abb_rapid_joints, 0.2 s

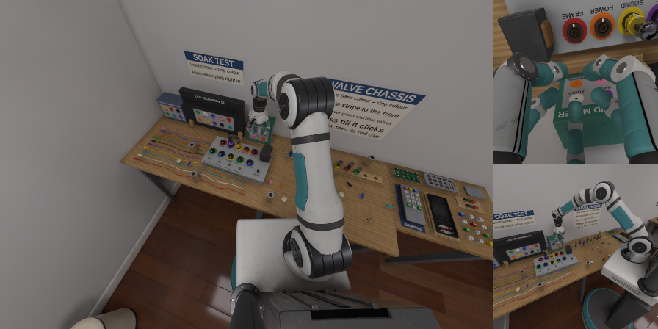R joints -10 43 80 0 57 5, 681 113 225, 0 0 -100, 100 8 0, 36, tips 0 -26 146, 25 -8 146, 15 21 146, -16 21 146, -25 -8 147. Torso joints 769. Base. Camera 13 186 902, 55 -1 -84, -2 -100 0
MoveAbsJ [-10.2,43.0,80.3,0.1,56.5,5.4], vmax, fine, tool0;
g_MoveTo 36.0;
Set_thumb [0.0,-26.2,146.3];
Set_index [24.6,-7.6,146.4];
Set_middle [15.1,20.9,146.4];
Set_ring [-15.5,20.9,146.3];
Set_little [-25.0,-7.9,146.6];
Set_torso [768.9];
Set_base [0.0,0.0,0.0];

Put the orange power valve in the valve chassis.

MoveAbsJ [-5.7,41.5,85.1,0.1,53.2,-2.1], vmax, fine, tool0;
g_MoveTo 36.1;
Set_index [24.8,-7.6,146.4];
Set_middle [15.1,20.7,146.2];
Set_ring [-15.7,21.0,146.2];
Set_little [-25.0,-8.0,146.5];
